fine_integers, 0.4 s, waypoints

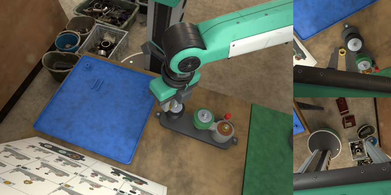R 398 -380 1161, 0 0 -100, 0 -100 0, 110. L 537 265 986, 0 0 -100, -86 51 0, 16. Camera 822 317 1472, -48 -20 -85, -44 89 4
39816,-37987,116108,-31373,-5,59,11000,53740,26463,98645,-15577,27245,32,1601

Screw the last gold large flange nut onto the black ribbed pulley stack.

39794,-37996,116089,-31371,-7,61,11000,51047,27668,99401,-21952,22496,10,0
